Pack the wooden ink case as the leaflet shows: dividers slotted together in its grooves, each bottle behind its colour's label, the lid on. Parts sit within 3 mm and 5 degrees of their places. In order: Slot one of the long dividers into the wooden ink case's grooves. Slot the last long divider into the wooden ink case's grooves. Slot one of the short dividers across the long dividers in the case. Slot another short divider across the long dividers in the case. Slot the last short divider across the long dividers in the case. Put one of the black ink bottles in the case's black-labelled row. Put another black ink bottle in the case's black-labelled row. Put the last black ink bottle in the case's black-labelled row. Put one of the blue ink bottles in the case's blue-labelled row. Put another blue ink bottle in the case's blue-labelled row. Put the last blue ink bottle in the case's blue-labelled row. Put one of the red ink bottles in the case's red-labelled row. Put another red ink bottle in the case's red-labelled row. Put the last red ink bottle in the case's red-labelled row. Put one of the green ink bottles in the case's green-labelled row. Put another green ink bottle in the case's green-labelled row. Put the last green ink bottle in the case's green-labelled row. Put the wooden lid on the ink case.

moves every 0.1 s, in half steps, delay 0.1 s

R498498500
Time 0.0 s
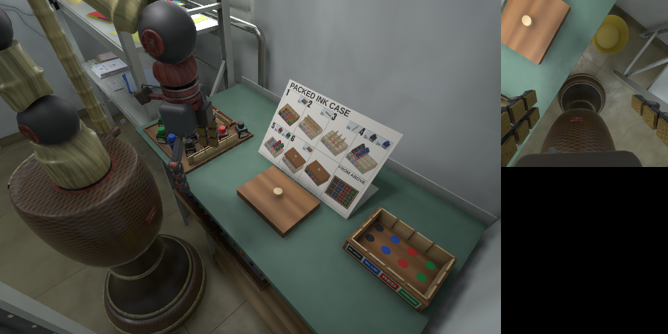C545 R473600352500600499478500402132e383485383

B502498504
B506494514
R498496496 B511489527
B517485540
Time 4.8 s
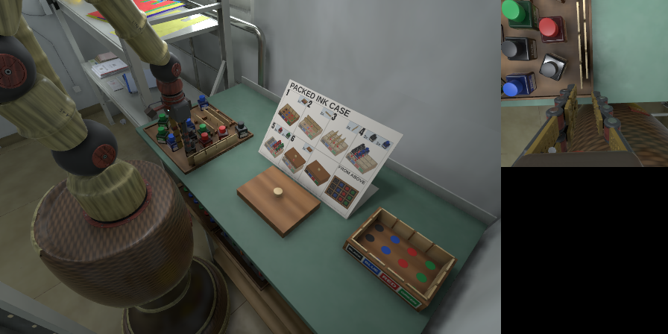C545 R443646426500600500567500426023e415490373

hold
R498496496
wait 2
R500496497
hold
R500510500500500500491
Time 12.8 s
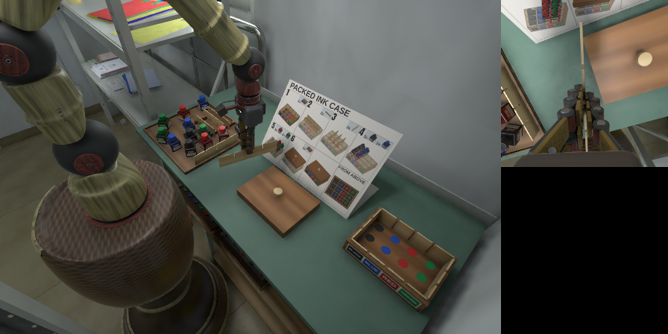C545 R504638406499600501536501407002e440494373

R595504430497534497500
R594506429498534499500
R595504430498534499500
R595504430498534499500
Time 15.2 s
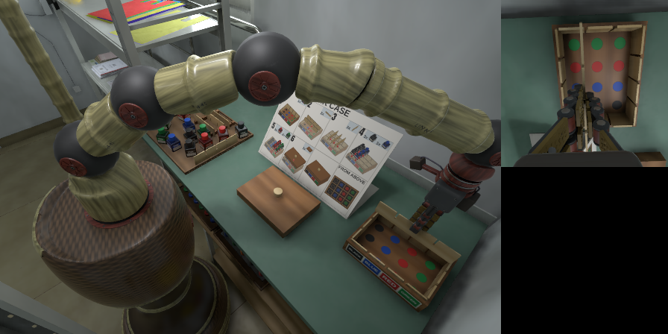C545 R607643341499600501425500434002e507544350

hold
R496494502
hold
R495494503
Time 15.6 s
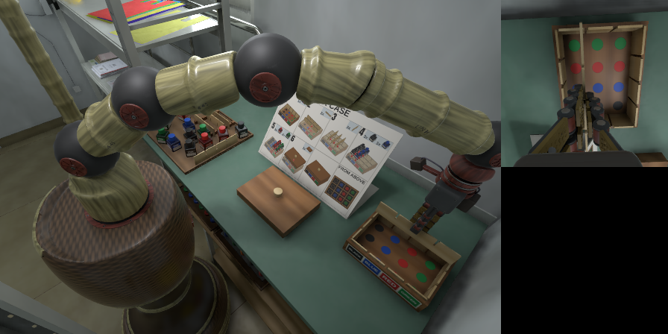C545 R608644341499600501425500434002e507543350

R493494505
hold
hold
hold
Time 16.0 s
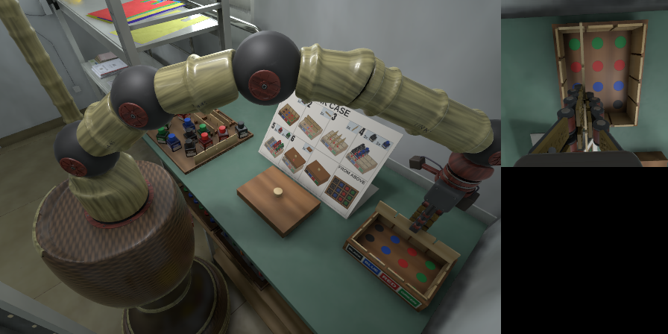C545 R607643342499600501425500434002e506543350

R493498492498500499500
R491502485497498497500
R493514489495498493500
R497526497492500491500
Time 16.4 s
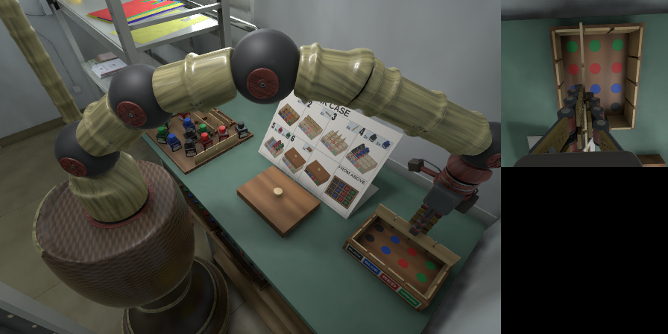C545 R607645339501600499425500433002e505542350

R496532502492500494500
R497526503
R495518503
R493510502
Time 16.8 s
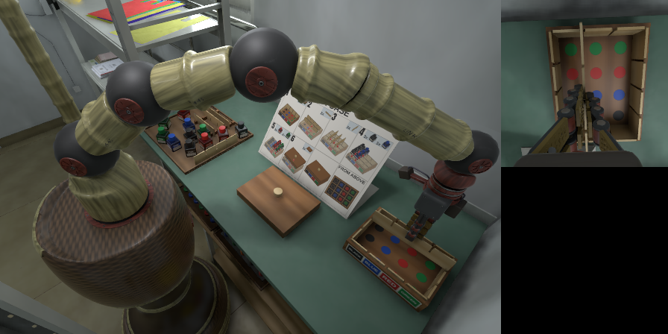C545 R607652340504600496425500433002e506543351

R493508502502500501500
R497512500505500504500
R498522499506500505500
R498530499506500505500
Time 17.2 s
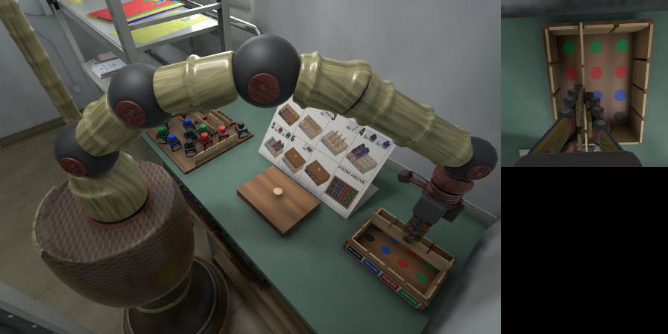C545 R607655340501600499425500434002e507546350

R498530499
R497528500
R496520502
R496512502
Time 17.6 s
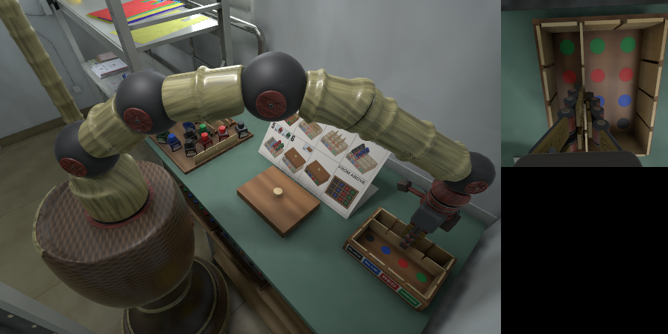C545 R607662339500600500425500434002e509550349

R499504502
hold
hold
R497498500500500500510
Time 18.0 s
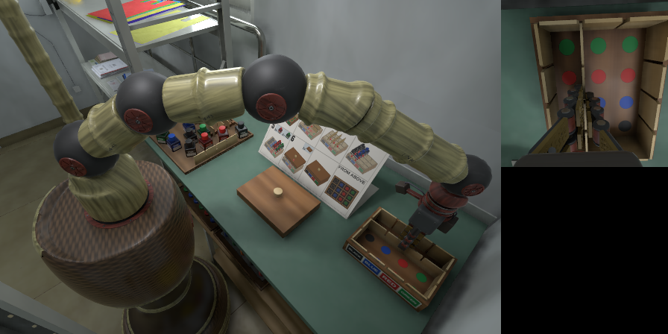C545 R607663339500600500425500434002e510551349

R497498500500500500507
hold
hold
hold
hold
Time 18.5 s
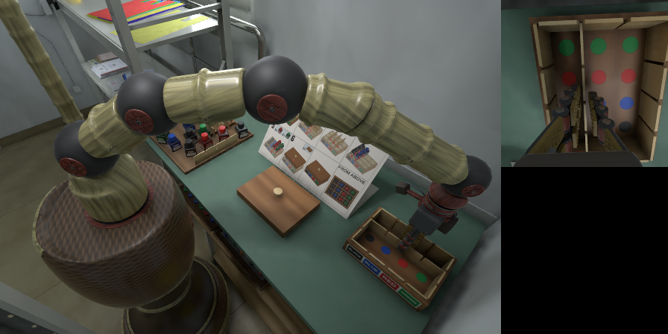C545 R607663339500600500425500434013e510551349

R496490502
R496468502
R495442503
R481418511500496500500
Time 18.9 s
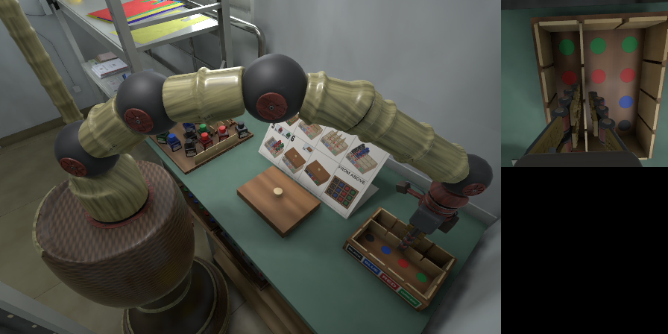C545 R607659339500600500425500434013e508548349

R462416521500490500500
R434442540500482500500
R410478553500474500500
R400498560499470502500
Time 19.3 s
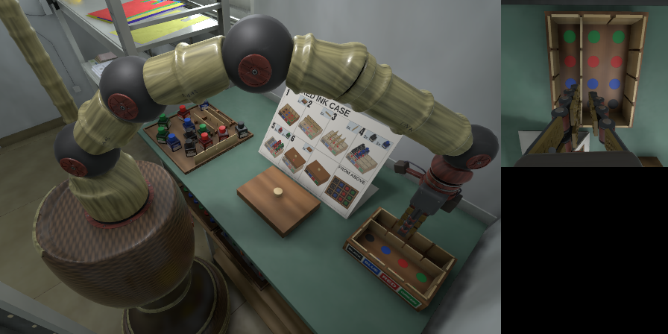C545 R597646345501600500432501427013e498531353

R400498560500470503500
R401498562502474501500
R402500564502478501500
R402498567500480503500
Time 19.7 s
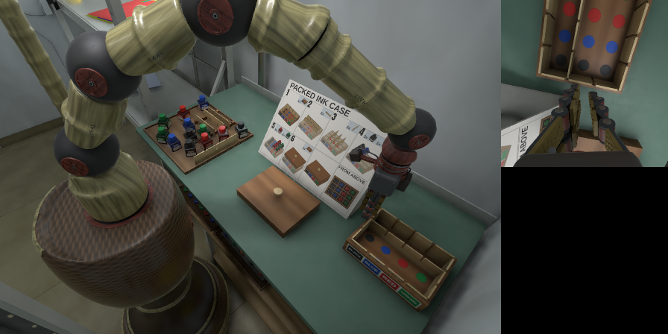C545 R576647358501600500448501414013e485518360

R403498568500482503500
R406498568500484503500
R406498568502484501500
R410498566502480501500
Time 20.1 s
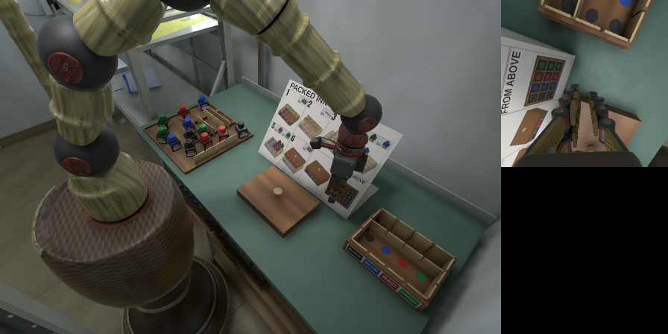C545 R556647373501600500460500408013e473509366

R413498566502476501500
R414498564500470503500
R414498564500464503500
R413498566502460501500
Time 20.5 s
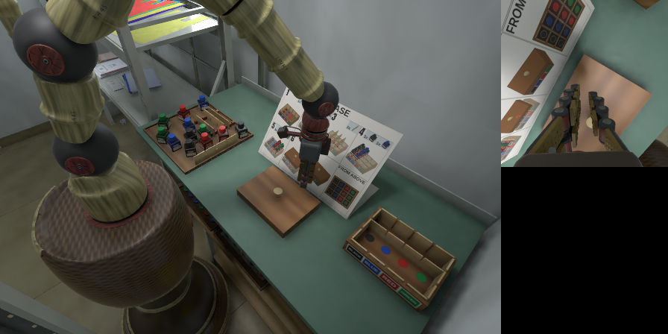C545 R538647387501600499479500402013e462504372

R412498568502460501500
R411498569502462501500
R411500569502462501500
R411498569502464501500
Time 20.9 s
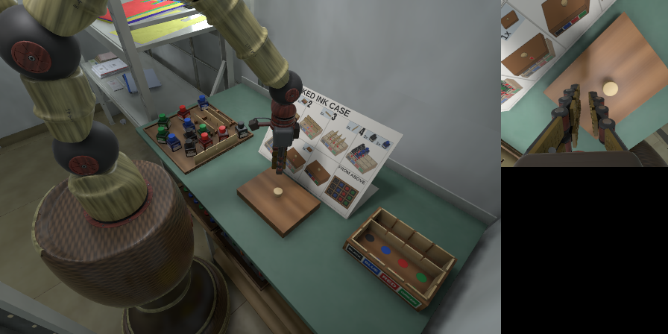C545 R519647402501600500508499400013e451500377

R411498569502466501500
R411498569502466501500
R411500569502466501500
R412498570503468503500
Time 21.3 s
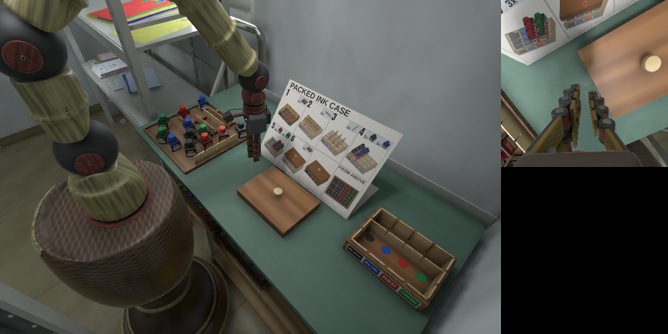C545 R500648417502600499533499405013e441497382

R412498570502470504500
R412498570500470503500
R412500570502470501500
R415498567503472503500
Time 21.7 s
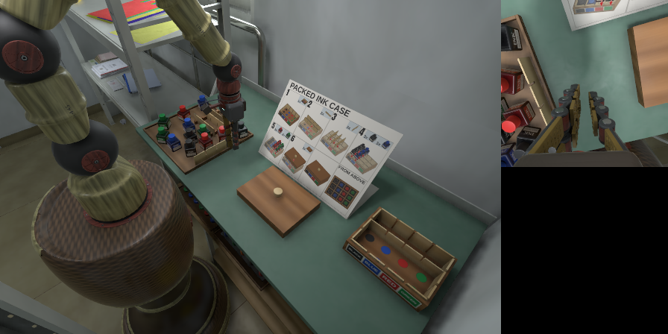C545 R481648432502600499553498415013e433496387

R422498561503474503500
R444498544503480503500
R467498528502488504500
R486496511
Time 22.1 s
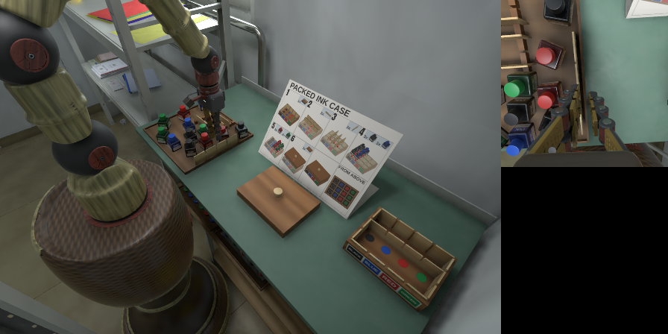C545 R466649444502600500567499426013e429497390

hold
hold
hold
hold
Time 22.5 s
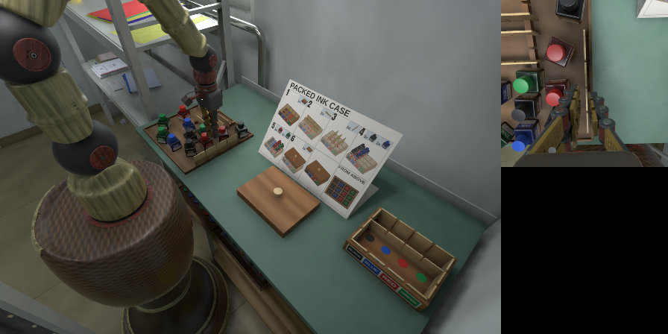C545 R465648445500600500567500426013e429497390

R500498497
R502500494
hold
hold
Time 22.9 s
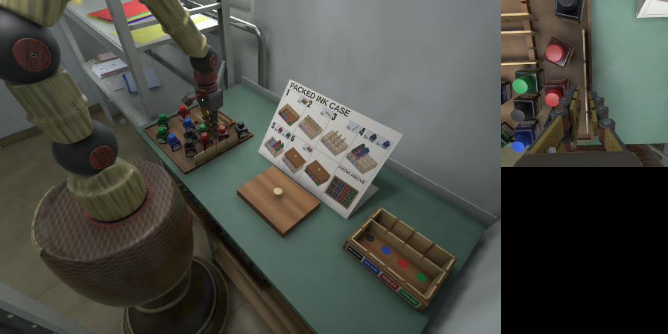C545 R466649444500600500567500426013e429497390

hold
R500516497501500498500
R500536497
R500550497
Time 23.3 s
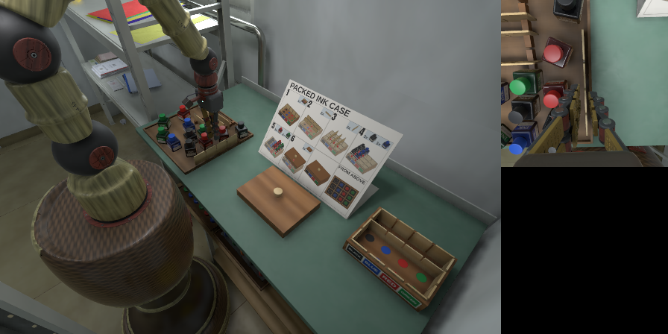C545 R466653444500600500567500426013e431498393

R501548498501500498500
R499540494
R498526496501500498487
R498514496
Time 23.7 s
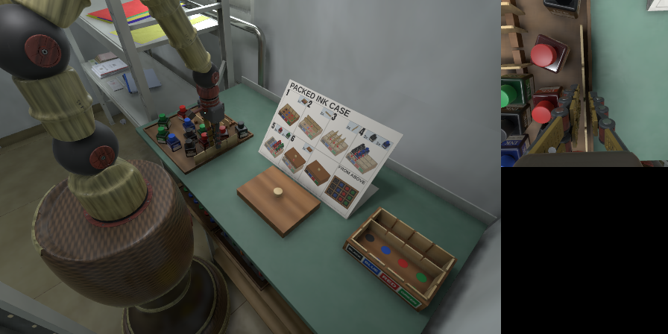C545 R466662444501600500567500426013e435503399

hold
R500498500
hold
hold
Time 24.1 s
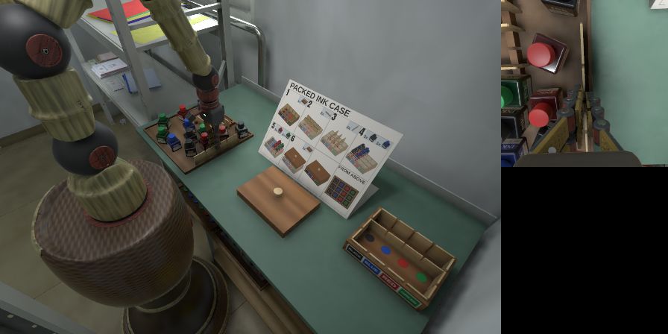C545 R466663444501600501567500426003e435503399

hold
hold
hold
R498476496
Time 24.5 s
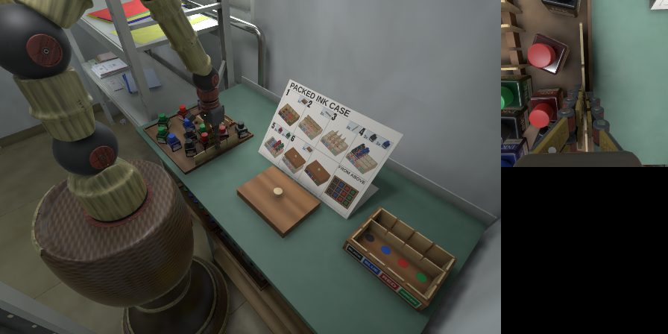C545 R466663444501600501567500426002e435503399

R498450496
R498420496
R501404493
R517402483499506502500
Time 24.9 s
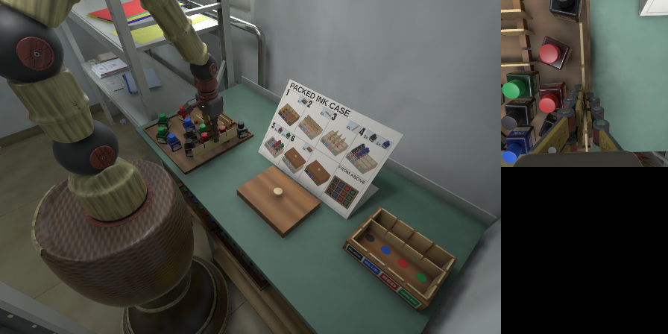C545 R466649444502600501567500426002e429496389

R538416466499512502500
R561450447499520502500
R577482431497528500500
R584500424498530499500
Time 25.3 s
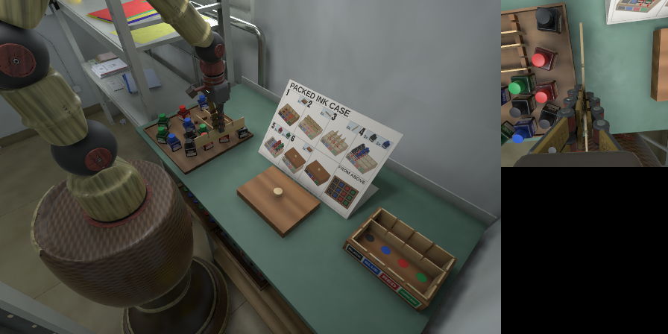C545 R478637434500600501556501417002e427492380

R584504424497530497500
R583504423497530497500
R583504423497530497500
R584504421498530499500
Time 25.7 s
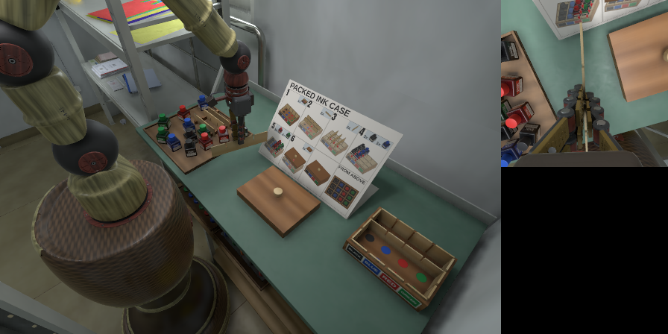C545 R496638419500600501537501407002e435493377

R584504421498530499500
R584504421497530497500
R583504423497530497500
R583504423497530497500
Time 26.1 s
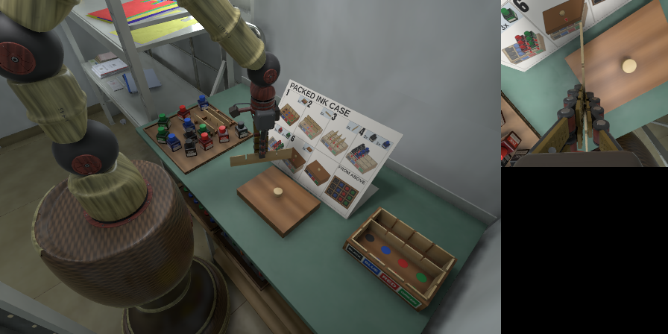C545 R514640403500600501516501401002e445496374

R586504423498530499500
R586504423498530499500
R586504423500530497500
R584504421498530496500
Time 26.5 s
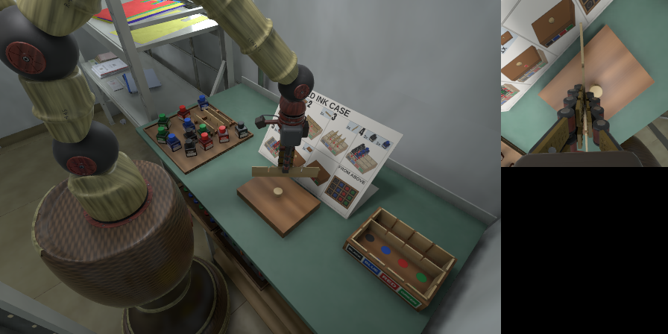C545 R533641387501600501494501400002e456500370

R583504423498530499500
R583504423498530499500
R584506424498530499500
R584506424498530499500
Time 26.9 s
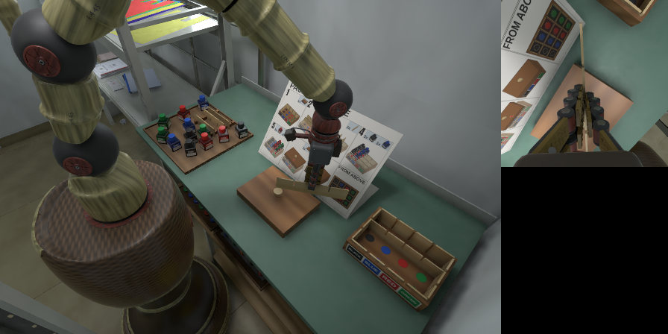C545 R551642371501600500473501404002e468506364

R584504424498530499500
R584504424497530497500
R582504425497530497500
R583504426500530497500
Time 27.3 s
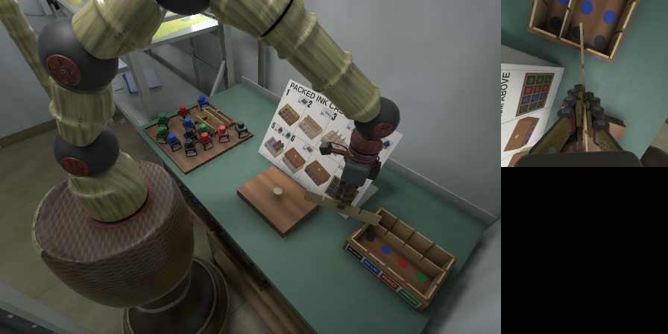C545 R569643355500600499452500412002e481514358

R583502426500530497500
R582504427498530499500
R581504429498528499500
R574504434498526499500
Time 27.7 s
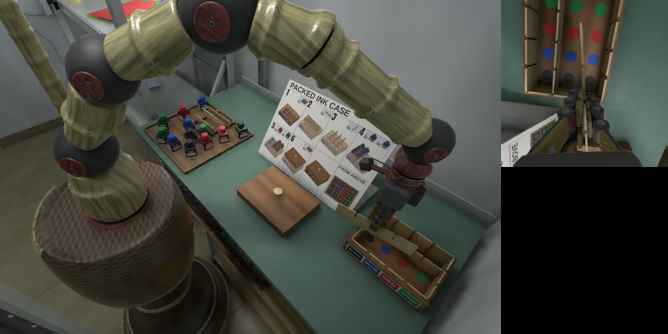C545 R587645340500600500434500425002e493526350

R564500444498524496500
R540498463498516496500
R519496482500508497500
R505496494
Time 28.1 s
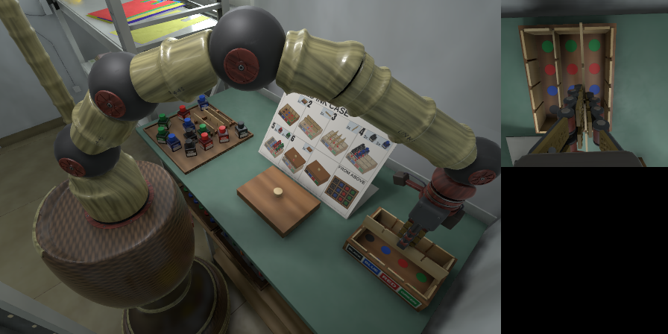C545 R597645331501600499425500433002e499534346

hold
R499498502
R499498502
hold
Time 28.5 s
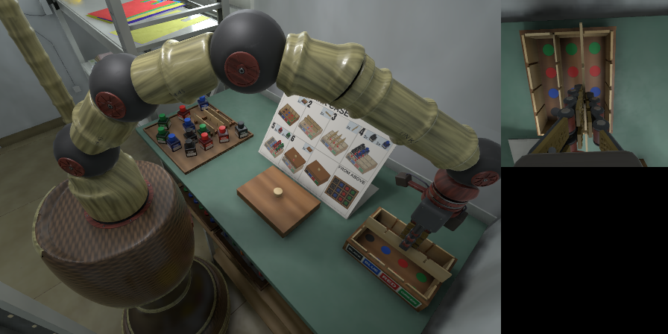C545 R598645330501600499425500434002e500535345

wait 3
R496496502
R495496503
hold
hold
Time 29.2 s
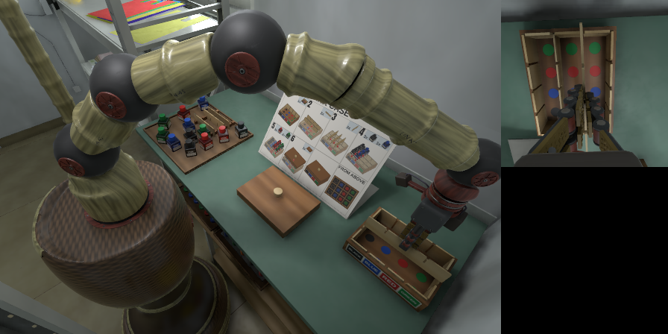C545 R597645331501600499425500433002e500535345

hold
R496506502493502497500
R496516502488502493500
R495524503
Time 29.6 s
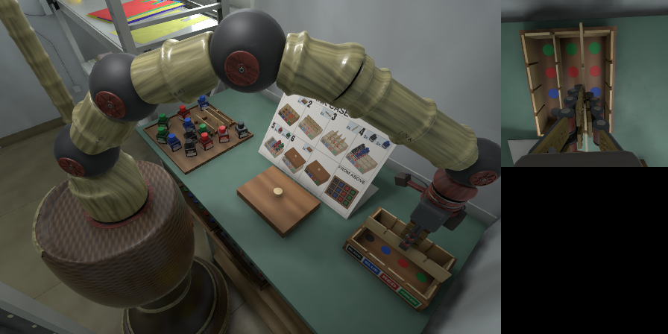C545 R597647331502600496425499434002e499534347

R497522503498500496500
R495520503
R495512503
R495506503502500501500
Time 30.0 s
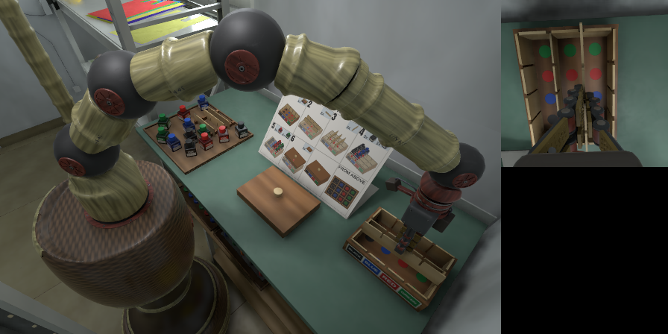C545 R597652331504600494425500434002e499535347

R497510503505500504500
R500520500506500505500
R501528496506500505500
R500532497
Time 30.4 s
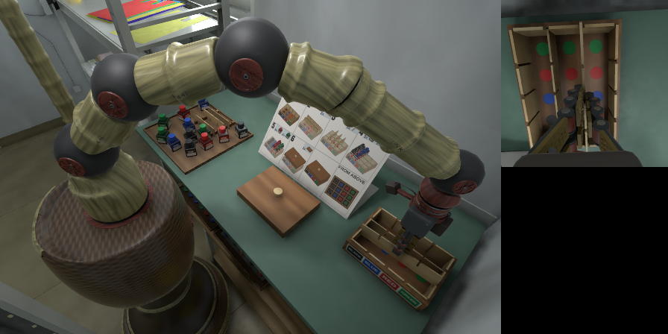C545 R597656331501600498425500434002e503540346

R497528500
R496520502
R496512502
hold
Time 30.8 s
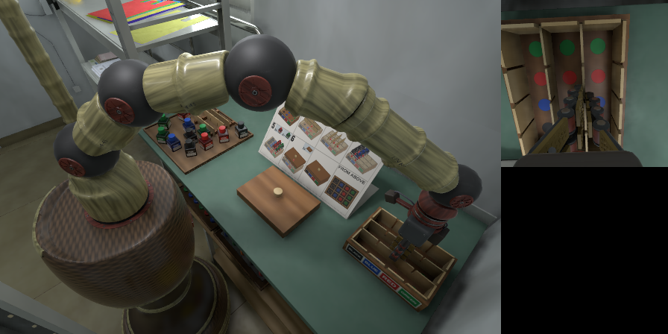C545 R597662331501600499425500434002e504543345

hold
R497496500
hold
R497496500500500500510
R497496500500500500507
hold
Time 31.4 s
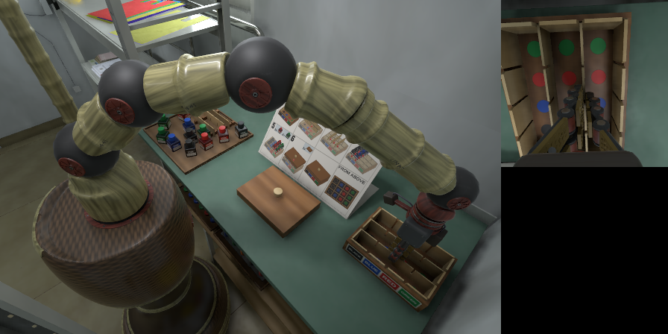C545 R597663331501600499425500434002e504543345

hold
hold
hold
R496492502
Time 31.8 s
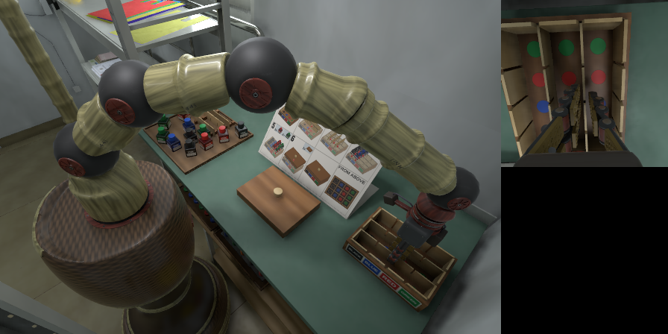C545 R597663331501600499425500434013e504543345

R496470502
R496444502
R488420511
R474414525
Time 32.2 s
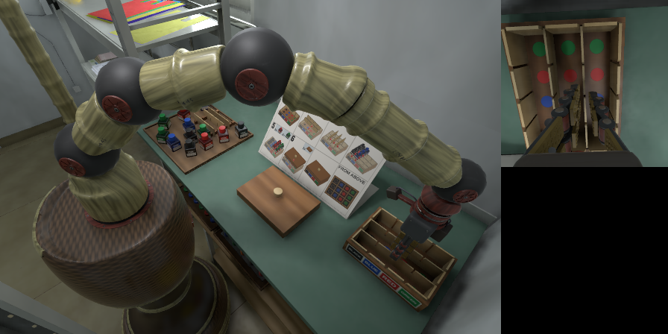C545 R597654332501600499425500434013e501537346

R453440552
R435476574
R425498586
R426498585
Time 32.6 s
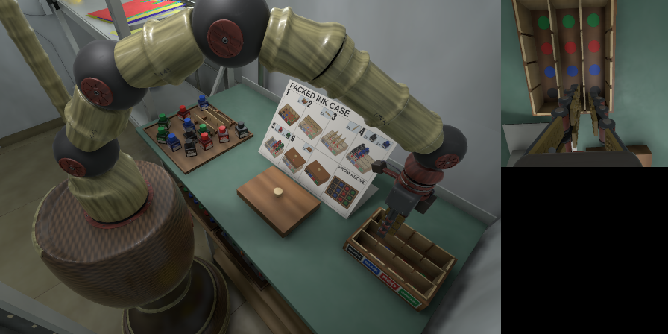C545 R585646346501600498425500434013e491525353

R425498583
R425498583
R425498583
R425496583
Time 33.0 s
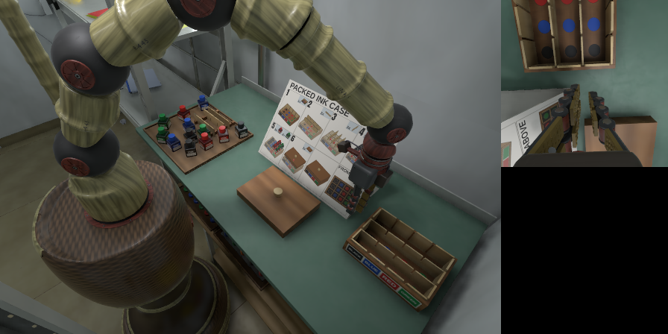C545 R569647363502600498425500434013e482516362

R426496585
R426498585
R426498585
R425498583
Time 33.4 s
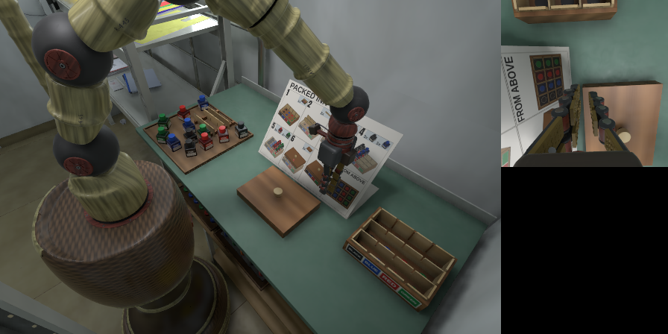C545 R554647381501600498425500434013e472510370

R426498582
R426498582503498503500
R426498582
R426498582
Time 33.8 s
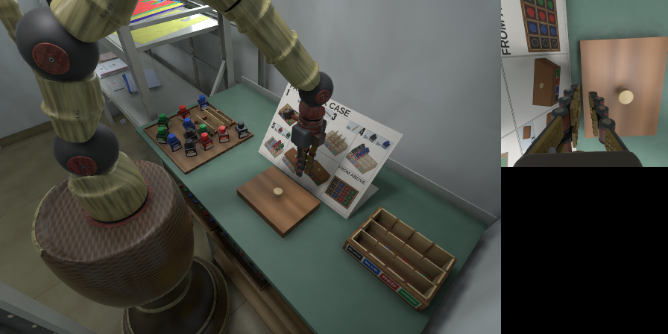C545 R538647399501600499425500433013e463506377

R429498581
R429498581
R426498582
R426498582
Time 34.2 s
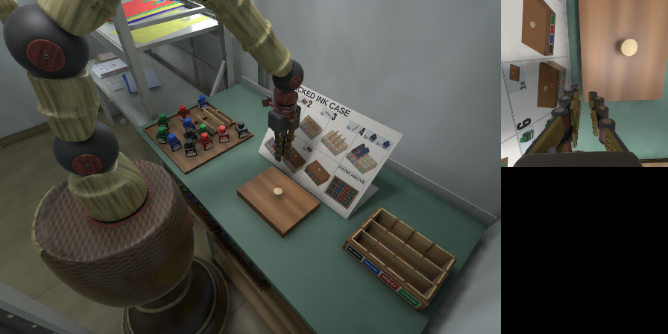C545 R522647417501600499425500433013e455503384

R427498580
R429498581
R429496581
R429498581
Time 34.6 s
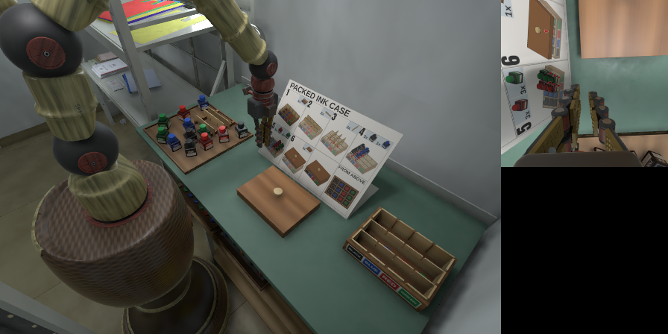C545 R507648435501600499425500433013e448502391

R429498581
R429498581
R429498581
R428498583
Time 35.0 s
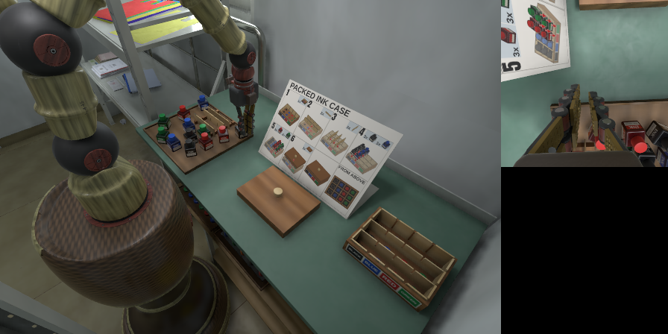C545 R492648453501600499425500433013e442502398

R428498583
R428496583
R429496581503498500500
R429498581
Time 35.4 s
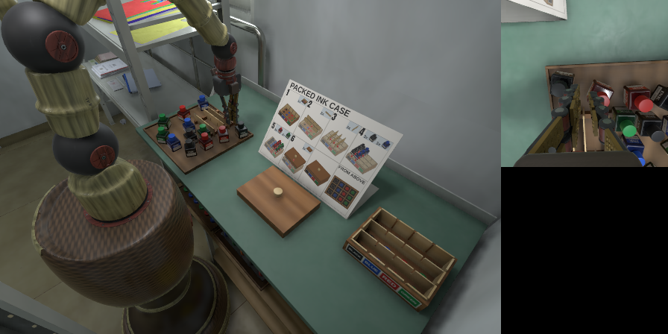C545 R476648470502600499426500433013e437504407

R428496583
R429498581
R439498572503500503500
R452498556
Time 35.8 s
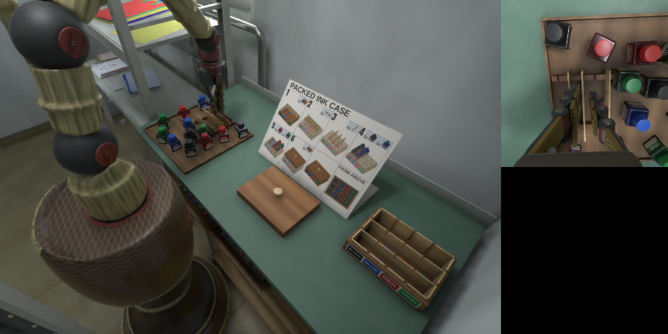C545 R461649487502600499426501433013e431507416

R468494536
R482494519
R492496507
hold
